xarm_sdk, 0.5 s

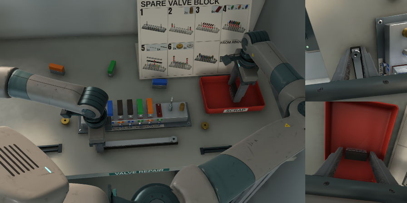R 586 -624 833, 0 0 -100, 100 -1 0, 70. L 413 -117 814, 0 0 -100, 100 -1 0, 26. Base. Camera -112 -177 1854, 55 -11 -83, -11 -99 5
right.set_servo_cartesian([586.0, -623.6, 833.1, -180.0, -0.2, 89.2])
right.set_gripper_position(467)
left.set_servo_cartesian([412.8, -116.9, 813.8, -179.9, 0.1, 89.4])
left.set_gripper_position(170)
base.move(0.0, 0.0, 0.0)

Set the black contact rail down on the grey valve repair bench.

right.set_servo_cartesian([588.5, -615.8, 874.9, -180.3, 0.1, 88.7])
left.set_servo_cartesian([412.8, -116.8, 814.1, -180.0, 0.0, 89.4])
left.set_gripper_position(104)
base.move(0.1, 0.0, 0.0)
